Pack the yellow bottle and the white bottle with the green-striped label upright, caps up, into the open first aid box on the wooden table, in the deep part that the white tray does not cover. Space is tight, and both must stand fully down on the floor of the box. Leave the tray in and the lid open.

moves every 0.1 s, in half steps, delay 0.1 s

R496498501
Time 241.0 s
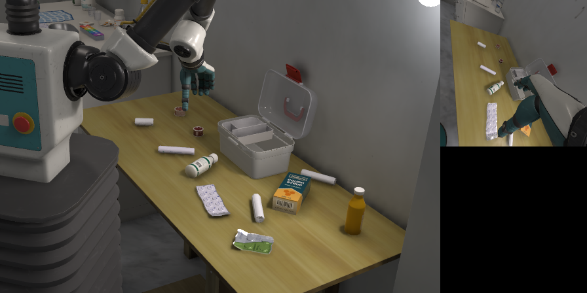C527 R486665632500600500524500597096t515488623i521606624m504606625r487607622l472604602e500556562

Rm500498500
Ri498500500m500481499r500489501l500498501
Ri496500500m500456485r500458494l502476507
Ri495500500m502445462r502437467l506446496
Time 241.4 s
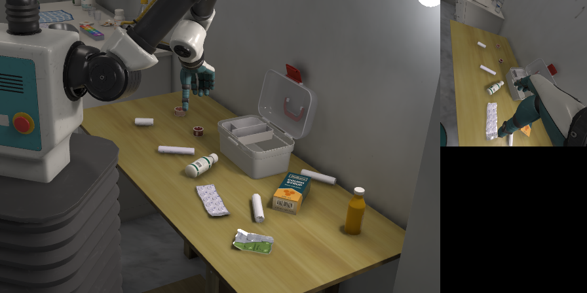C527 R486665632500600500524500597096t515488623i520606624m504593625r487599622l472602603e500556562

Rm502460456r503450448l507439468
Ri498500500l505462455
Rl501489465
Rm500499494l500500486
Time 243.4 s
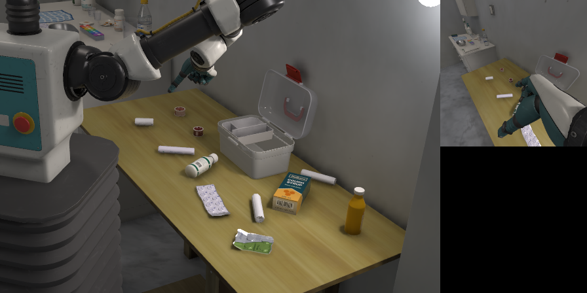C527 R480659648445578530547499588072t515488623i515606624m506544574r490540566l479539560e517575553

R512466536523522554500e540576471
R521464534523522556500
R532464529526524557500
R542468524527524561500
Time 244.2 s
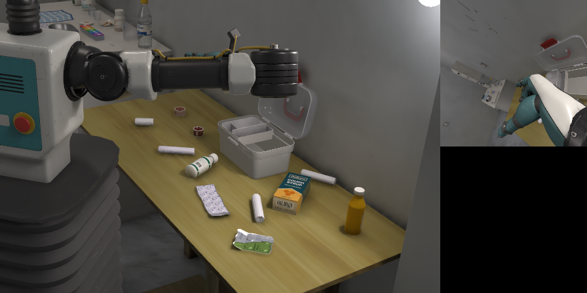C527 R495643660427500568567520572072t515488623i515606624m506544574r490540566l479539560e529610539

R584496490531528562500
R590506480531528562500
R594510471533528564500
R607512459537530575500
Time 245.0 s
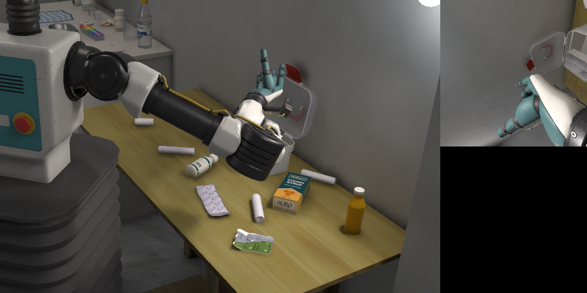C527 R545642645513419558549556567072t515488623i515606624m506544574r490540566l479539560e521649527

R611528442558524594500
R599542443559522588500
R586556442559524582500
R572564444555524574500
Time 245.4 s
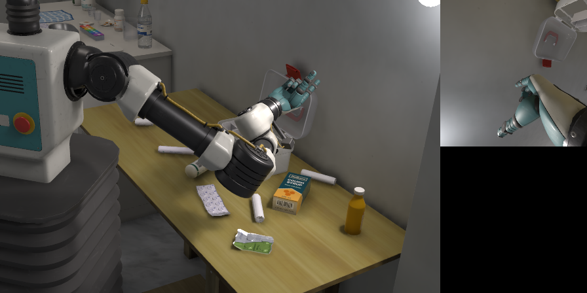C527 R570650631572432518525548584072t515488623i515606624m506544574r490540566l479539560e516659528

R560574447554526570500
R547576450552526565500
R534580456549526559500
R523578461545526552500
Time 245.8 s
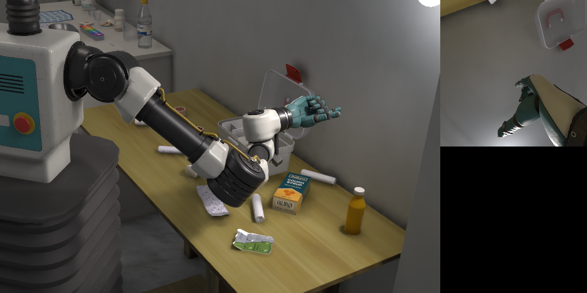C527 R583668619595475483523525594072t515488623i515606624m506544574r490540566l479539560e513666529

R514574465539526545500
R506570469534524543500
R502562475530522535500
R497554480527520530500
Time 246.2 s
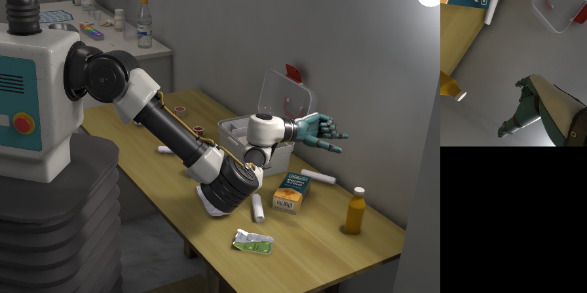C527 R586686611592514464535508593072t515488623i515606624m506544574r490540566l479539560e509670530

R493548483522518527500
R493538488518516522500
R492528492514512515500
R494518493509508510500
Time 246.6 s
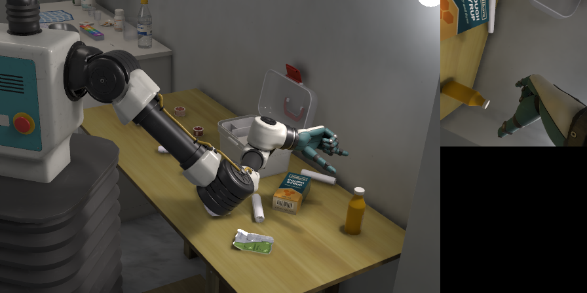C527 R585697607583536457546501589072t515488623i515606624m506544574r490540566l479539560e507673532

R497508497504504507500
R498502499
hold
hold
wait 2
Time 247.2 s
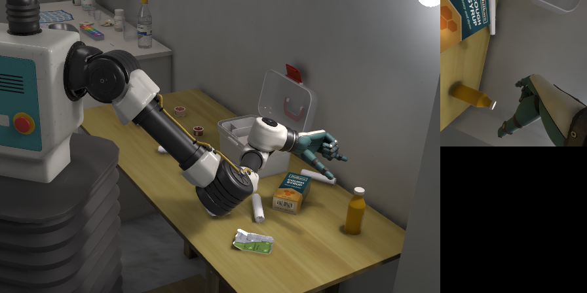C527 R585699606580541456548500588072t515488623i515606624m506544574r490540566l479539560e507674532

R496492501
hold
hold
hold
R501502498t500509502i500492502
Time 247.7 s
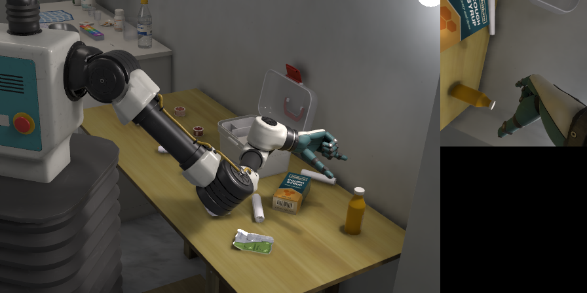C527 R584699606580541456548500588072t515488623i515606624m506544574r490540566l479539560e507673532

R507510494t500512501i500489501
R516520490t500513501i500487501
R525530485t500511500i500489500
R533536483501500498500t500511500i500488500
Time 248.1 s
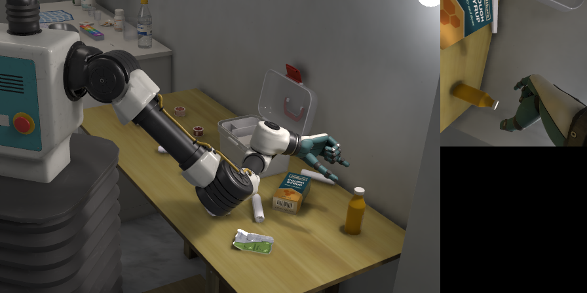C527 R587702605580541456548500588052t515501625i515592625m506544574r490540566l479539560e507673532

R534536481t500511500i500488500
R532528481t500511500i500490500
R530520482500500500500t500503500i500495500
R525514485t500502500i500497500
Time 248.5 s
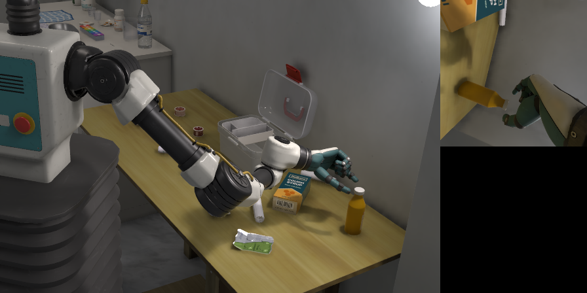C527 R595710601580540456548500588032t515514625i515578626m506544574r490540566l479539560e506674532

R520510489t500502500
R512504493t500503500
Ri500496499l500500499
Rt500508499i500490499m500500498r500500497l500500498
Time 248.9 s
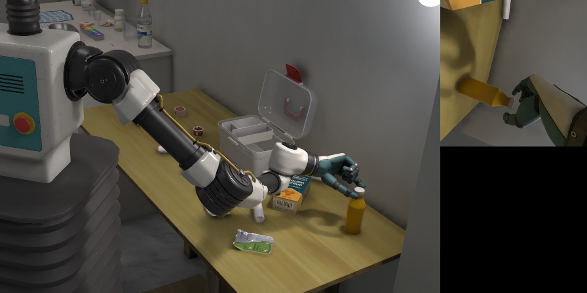C527 R599712598580541456548500588029t515516625i516576625m506543574r490540566l479539560e507674533

Rt500501500i500501500m501500500r500499500l500500499
R498496501m500500501r500500501l500500501
Rr500500501l500500501
Rt500505500i500496500
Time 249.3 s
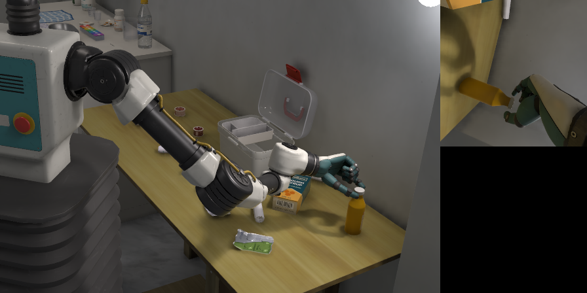C527 R599712598580540456548500588026t515518625i516576625m506543574r490540566l479539559e507674533

Ri499496500
Rt500506500i499496500
Rt500505500i500496500
Rt500505500i500495500
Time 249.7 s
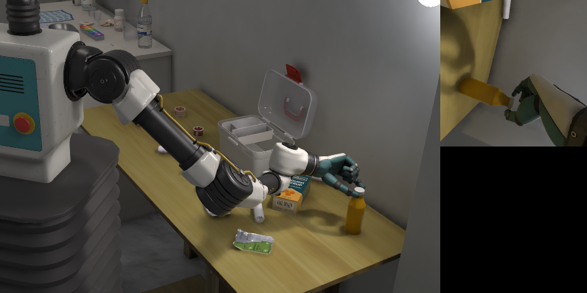C527 R599712598580540456548500588019t515524625i515572625m506543574r490540566l479539560e507674533

Rt500505500i500495500
Rt500505500i500495500
Rt500505500i500495500
Rt500503499i500496499
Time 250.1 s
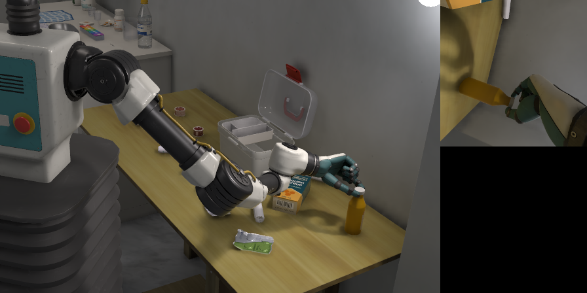C527 R599712598580540456548500588012t515528625i515568626m506543574r490540566l479539560e507674533

Rt501510497i501490497m500500498r500500498l500500498
Rt501516494i502485495m500500497r500500497l501500497
Rt501518494i502484495m500500497r500500497
Rm500500497r500500497l501501497
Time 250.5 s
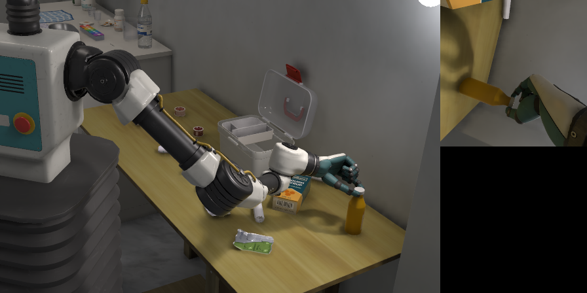C527 R599712598580541456548500588010t515530624i515566625m506543572r490540564l479539557e507674533

R498486501i502484495m500500497r500500497
R496474501m500500497r500500497l500500498
R495454503m500500497r500500497l500500498
R492434508
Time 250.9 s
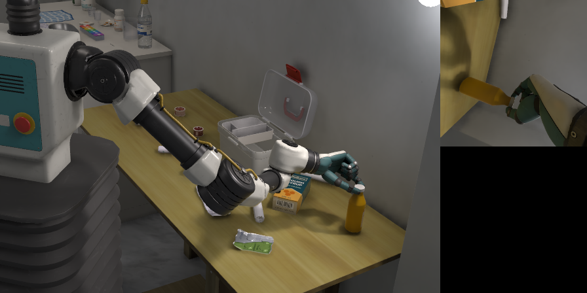C527 R598709599580541456548500588010t515530624i515566625m506544568r490540560l479540554e508673532

R484418519m500500497r500501497l500501498
R475414530498500501500
R462424545m500500497l500501498
R452438560m500501498r499501499
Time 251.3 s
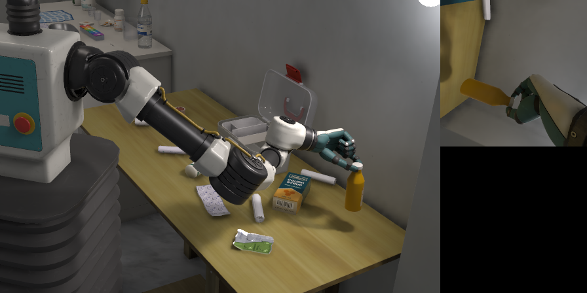C527 R595694603580540456548500588010t515530624i515566625m506544565r491541557l479541552e514664530

R442456576
R435468583
R432476586m500501499r500502499l500501500
R430478587
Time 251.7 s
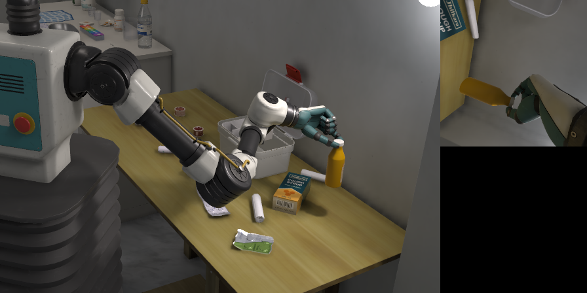C527 R583686619580541456548500588010t515530624i515566625m506545563r490542557l478541551e507676544

R432482586
R432482586
R431482585
R430484585
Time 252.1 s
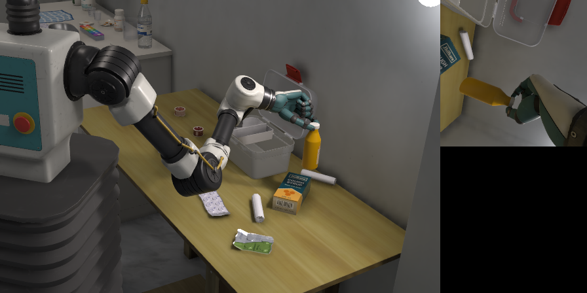C527 R569682637580540456548500588011t515530624i515566625m506545563r490543556l478542551e492686567

R431488583
R431488585
R431490585
R431494585
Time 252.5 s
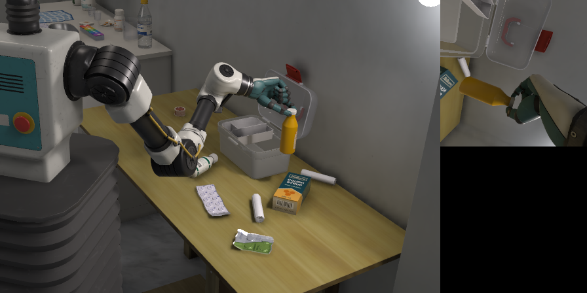C527 R555680656580540456548501587011t515530624i515566625m506545563r490543556l478542551e477686586

R433498582
R434498580
R442498569
R453498556
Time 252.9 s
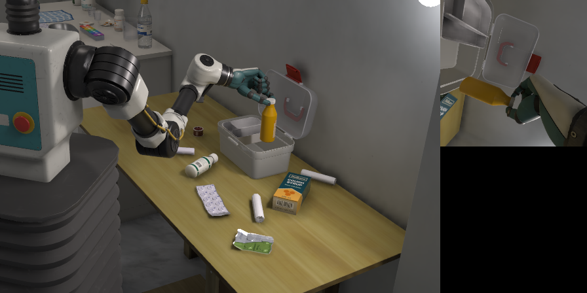C527 R541681673580540455548501587011t515530624i515566625m506545563r490543556l478542551e466680601

R468498535
R480498520
R491496506
hold
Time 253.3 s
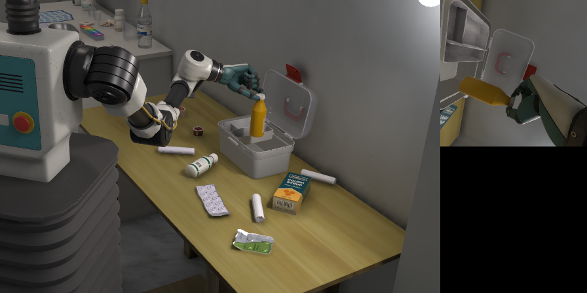C527 R536681680580540456548500588011t515530624i515566625m506545563r490543556l478542551e461675607

hold
hold
hold
hold
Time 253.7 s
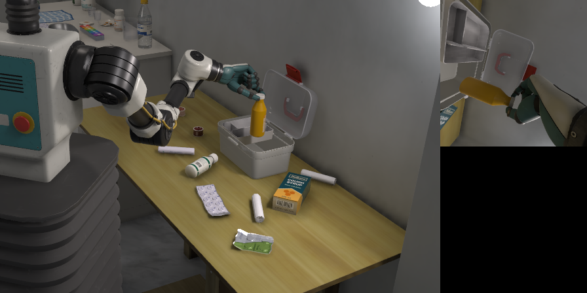C527 R536681680580540456548500588011t515530624i515566625m506545563r490543556l478542551e461675608

R497498497
hold
R497496497
hold
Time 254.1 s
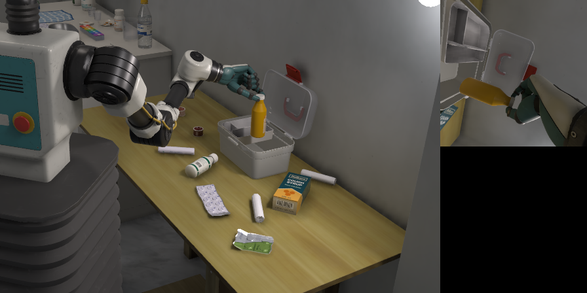C527 R536681680580540456548500588011t515530624i515566625m506545563r490543556l478542551e461676607

hold
R498504499
R499514498
R499528496
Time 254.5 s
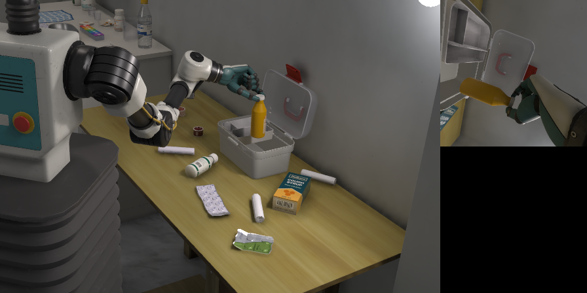C527 R536682680580541456548500588011t515530624i515566625m506545563r490543556l478542551e461676607

R499538496
R499550496
R499558498
R499564498
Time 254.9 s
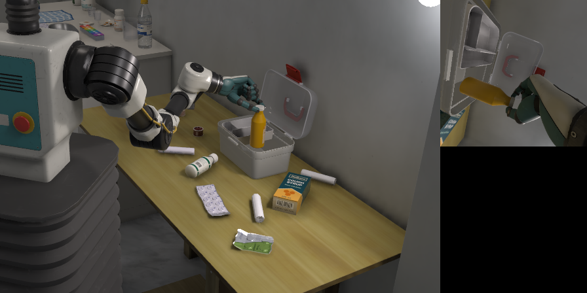C527 R536692680580540456548500588011t515530624i515566625m506545563r490543556l478542551e461677606

R498564499
R498558499
R498548499
R499534498
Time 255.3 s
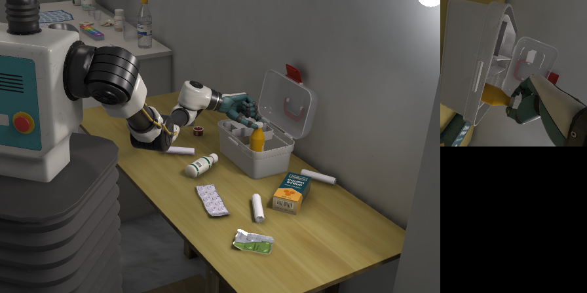C527 R536706680580540456548500588011t515530624i515566625m506545563r490543556l478542551e462678605

R498522499
R498512499
R498508499
R498504499
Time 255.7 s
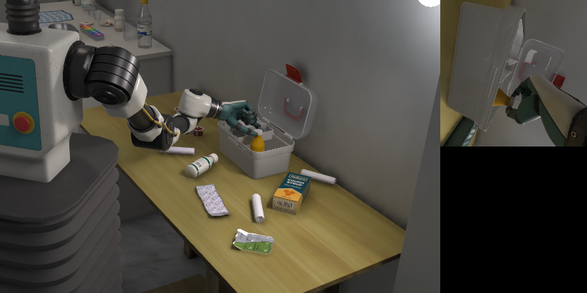C527 R536711680580540456548500588011t515530624i515566625m506545563r490543556l478542551e462677605

hold
hold
R497496497t501513497i502488497
R498494499t500504499i501496499
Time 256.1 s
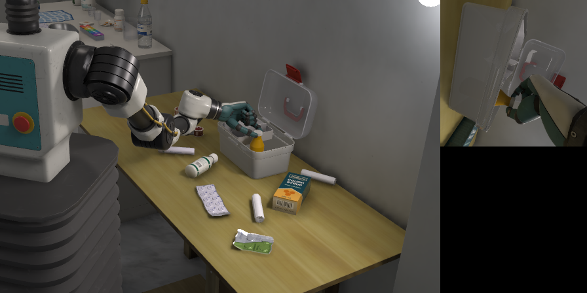C527 R536712680580540456548500588011t515530624i515566625m506545563r490543556l478542551e462677606

R498494499t500499500i500501500
Rt500497500i500503500
Rt500495500i500505500
Rt500489500i500510500m500499505r500498503l501498503
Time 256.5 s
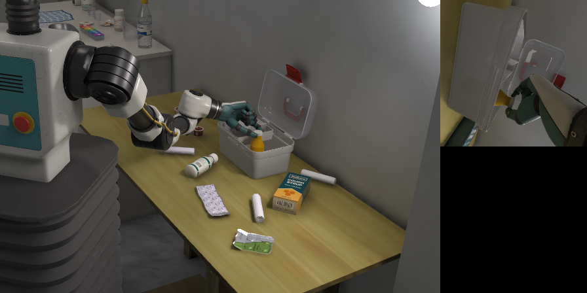C527 R536712680580540456548500588015t515527624i515568625m506545563r490543556l478542551e462677605

Rt500491500i500507500m500498507r500497504l500499503
R496492499t500491500i500507500m500498507r500498507l500498505
R490482503t500493500i500505500m500500506l500499503
R481468507m500500505r500499503
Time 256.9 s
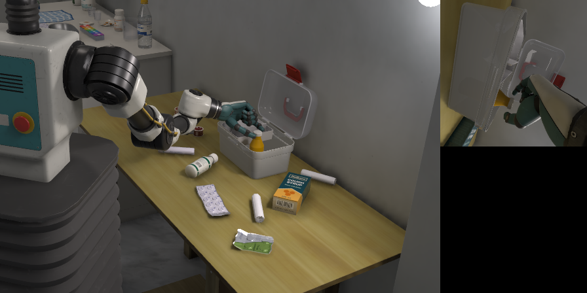C527 R536711680580540456548500588029t515516624i515578625m506543570r490540562l478540555e462677605

R472450512r500500502l501500502
R463436516501498502500i500501500r500500502
R455426518499494504500r500500502
R456428514498486509500l500500502
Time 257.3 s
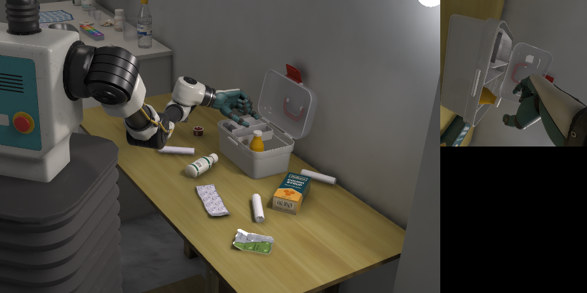C527 R530701683580541457547501588035t515512624i515581625m506543574r490540565l479540558e459677607

R462442504497478513500r500500501
R469458494496472518500
R475468492495468520500
R477474492495468520500
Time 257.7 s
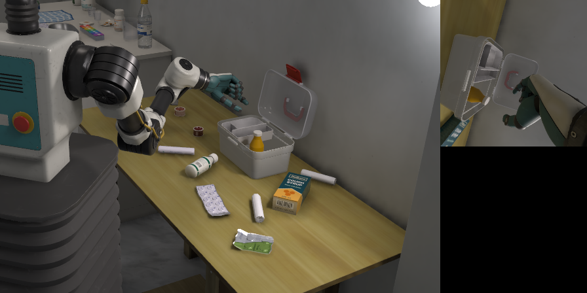C527 R523690684581549470531507595035t515512624i515581625m506543574r490540566l478540559e454680604

R475480492494468518500
R475482492496468518500
R475486492495470520500
R477488492495470520500
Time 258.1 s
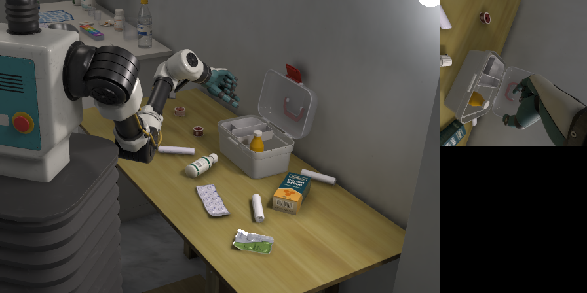C527 R518688684579560487507513599035t515512624i515581625m506543574r490540566l478540559e452683600

R477494492495470520500
R479498491495468520500
R478500494497468519500
R478504494497470519500
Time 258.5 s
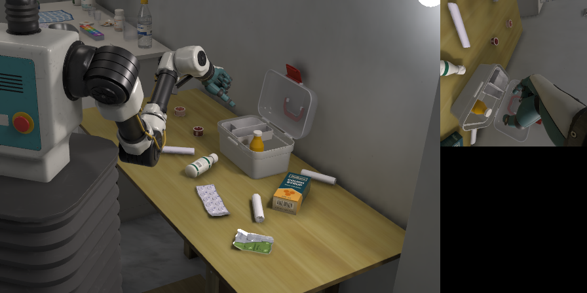C527 R513687683571570502482516597035t515512624i515581625m506543574r490540566l478540559e455685598

R478510494495470522500
R480512493495468522500
R480516493495468520500
R478520494495468520500
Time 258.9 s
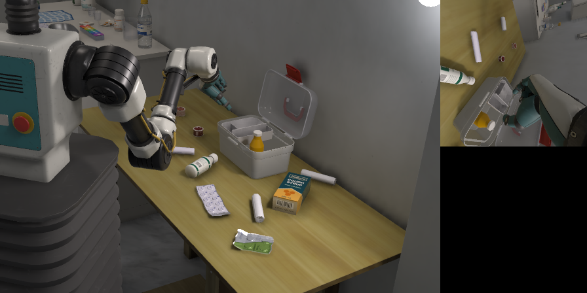C527 R509691682558580514459514590035t515512624i515581625m506543574r490540566l478540559e462686595

R478524494495468522500
R478526494497470521500
R478532494497470519500
R480536493495468520500
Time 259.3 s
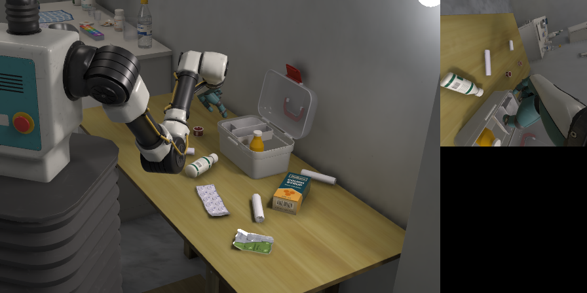C527 R504697681542588523438509578035t515512624i515581625m506543574r490540566l478540559e470686591

R480536495495470520500
R482532496496474518500
R486524495499480513500
R491514496500486508500
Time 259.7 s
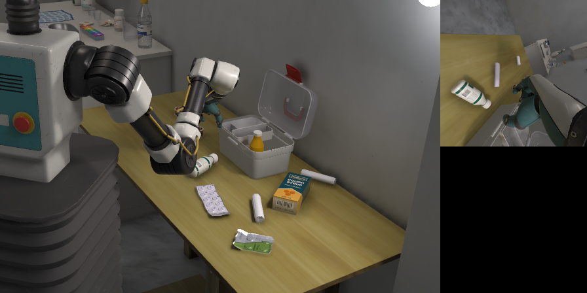C527 R500705681525593527423503563035t515512624i515581625m506543574r490540566l478540559e477685588

R491510498500492506500
R494506500499494504500
hold
hold
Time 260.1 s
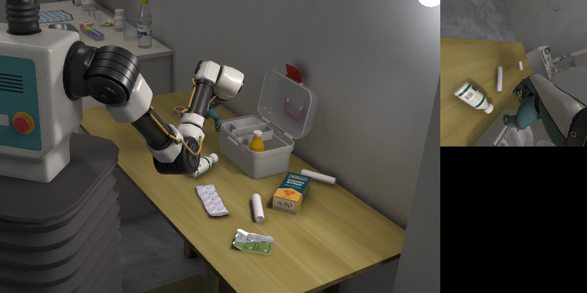C527 R499708681520594528419500559035t515512624i515581625m506543574r490540566l478540559e479685587

hold
R498510499t500501500i500498500
R500526500t501506500i501494500m500500499r500500499l500500499
R501550504t500505500i500496500m500501500r499500500l500499500
R504568507t500505500i500495500r500500499
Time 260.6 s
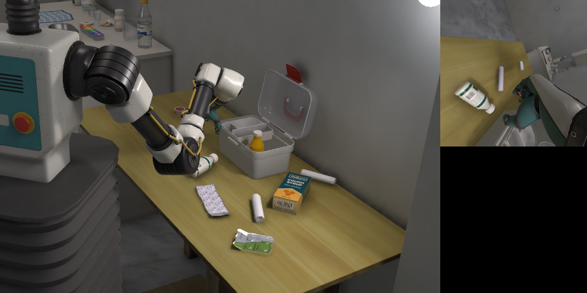C527 R499710681520594528419500559032t515514624i515579625m506543574r490540566l478540559e478685587

R506580509t501511499i501489499m500500498r500501498l501500498
R507580511499498498500t500503500i500497500m500499500r501500500l501500500
R505570511t500498500i500503500m500500501r500500501
R505558511
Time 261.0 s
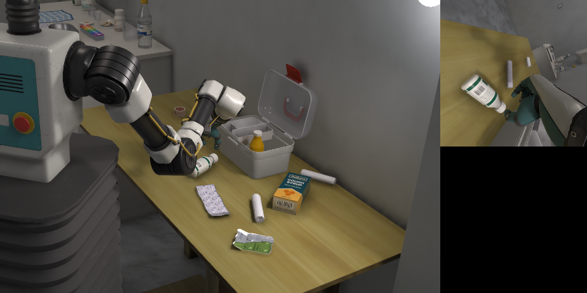C527 R500727683520594528419500558019t516523624i516570625m506543573r490540564l479539558e476686588

R506542509t500496500
R504530507
R501516504
R498506501
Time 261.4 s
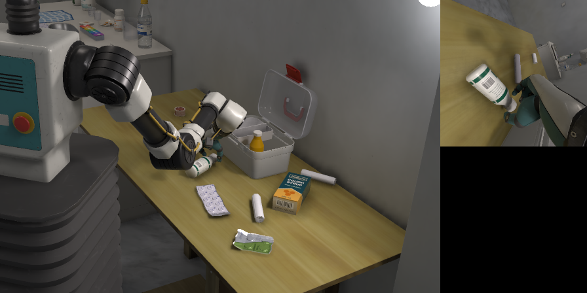C527 R502737685520594528418500558027t515517624i515576625m506544574r490540566l479539559e476684591

hold
R498496499
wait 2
Rt500506500i500496500
hold
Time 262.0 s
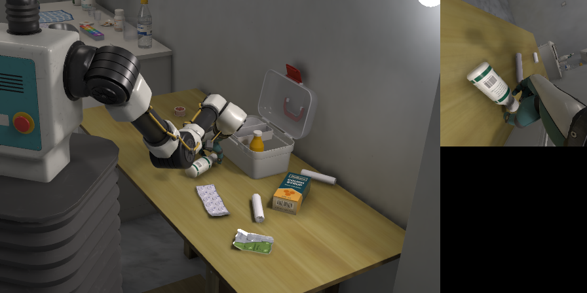C527 R502739685520594528418500558027t515517624i515576625m506544574r490540566l479539559e476683592

hold
Rt500504500i500496500
Rt500504500
Ri500496500
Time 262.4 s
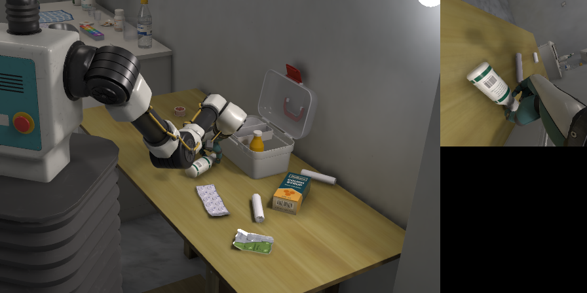C527 R502739685520594528418500558018t515524624i516571625m506544574r490540566l479539559e476683592

Rt500504500i500497500
Rt500504500i500496500
Rt499500500i499500500
Rt500504499i500496499m500500499r500500499l500500499
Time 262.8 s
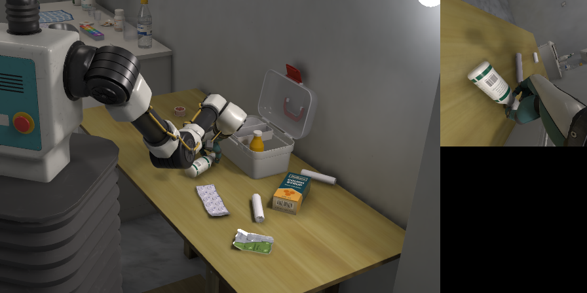C527 R502739685520594528418500558014t515527625i516568625m506544574r490540566l479539559e476683592

Rt500505499i500494499m500500497r500500497l500500498
Rt501507499i501493499l501500497
R498494499m500500497r500500497
R497488497500502500500m500500497r500500497l501500497
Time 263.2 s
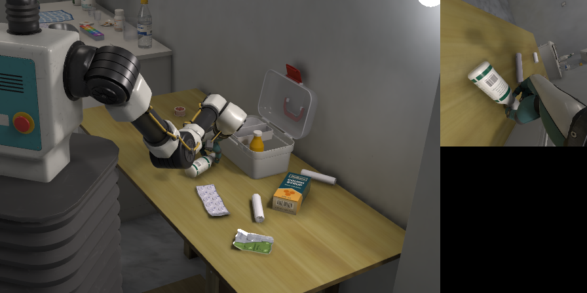C527 R502739685520594528418500558013t515527624i515568625m506544572r490540563l479539557e476683592

R497476495500504500500m500500497r500500497
R494460493500506500500m500500497l500501498
R491446490499510502500
R488438487499512502500m500500497r500501499l500501499
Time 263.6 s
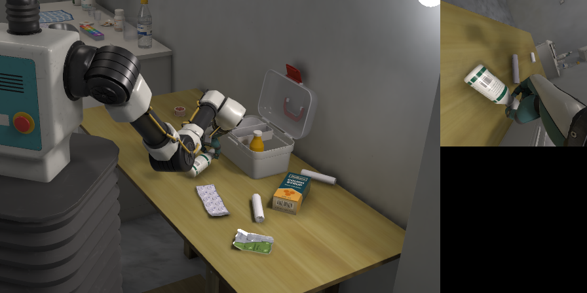C527 R502733685521594527420500561013t515527625i516568626m506544568r490540560l479540554e476685590

R488432485499516502500
R485428483498518501500
R485426481498522501500r499501499l500501499
R482428480499524502500
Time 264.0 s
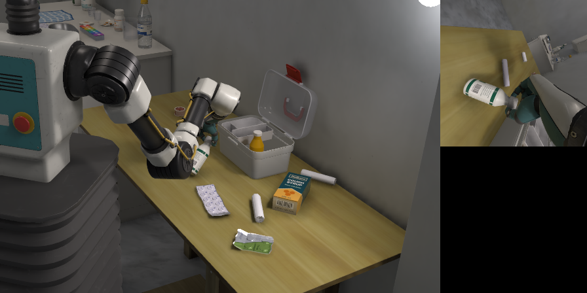C527 R499719681523595523428500570013t515528625i516568626m506544565r490541559l479540553e475687586

R482428480499526502500
R482430480497524503500
R482432480497524503500
R485442481499522502500
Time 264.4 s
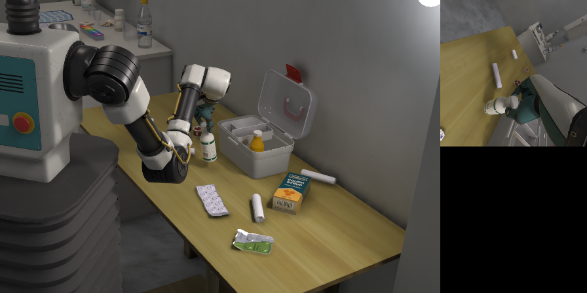C527 R496705677524595518442500581013t516528625i516568626m506544565r490541559l478541553e472690584

R488456487498516501500
R492470492498510501500
R495482495
hold
